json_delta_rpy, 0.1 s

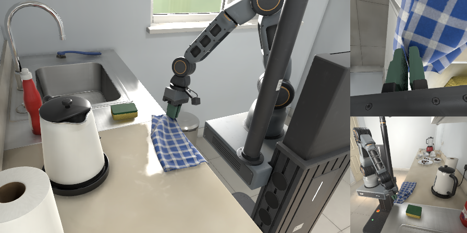R 231 316 27, -9 22 -97, -38 89 24, 7. Camera -525 713 557, 74 -40 -54, -44 -90 7

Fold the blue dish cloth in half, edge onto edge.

{"arm": {"grip": 0.23}}
